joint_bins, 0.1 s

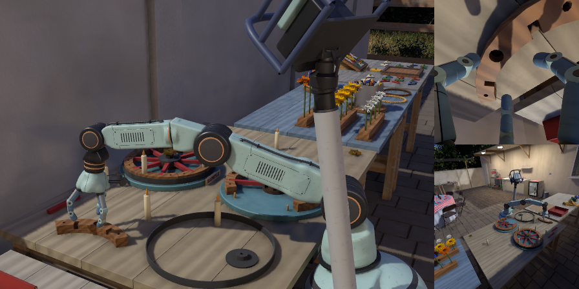R joints -18 53 33 2 77 -87, 649 240 62, 7 12 -99, -25 96 10, 78, tips 0 -47 147, 41 23 147, -41 24 147. Torso joints 158. Base. Camera -299 1152 753, 46 -82 -34, -87 -49 1

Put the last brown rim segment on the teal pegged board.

128 127 134 128 122 132 141 128 128 128 128 128 128 128 128 128 128 128 128 128
